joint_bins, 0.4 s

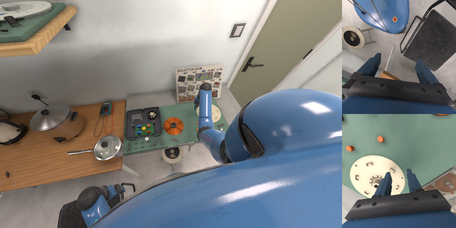R joints 33 24 81 0 -106 16, 498 -489 879, 0 1 -100, 76 65 1, 42. L joints 13 -34 137 0 -103 -2, 221 248 861, 0 0 -100, -20 98 0, 94. Torso joints 705. Base. Camera 94 -32 1620, 51 -26 -82, -45 -89 0

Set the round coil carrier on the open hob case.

158 141 106 127 136 93 113 128 128 128 128 128 128 255 128 128 128 128
